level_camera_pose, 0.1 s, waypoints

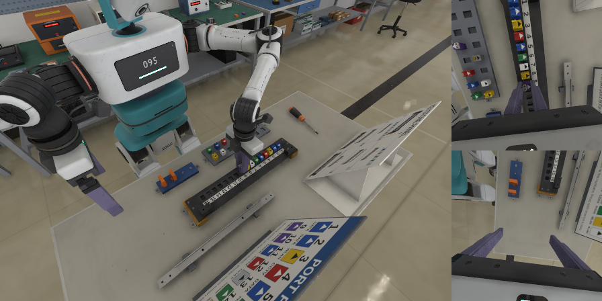R -298 431 247, 0 100 0, 61 0 -79, 128. L 50 605 436, 0 100 0, 61 0 -79, 21. Base. Camera 679, -1 76 65, 100 1 0
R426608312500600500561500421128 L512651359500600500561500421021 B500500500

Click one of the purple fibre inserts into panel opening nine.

R426608312500600500562500421128 L512653359500600499561499421000 B499500500
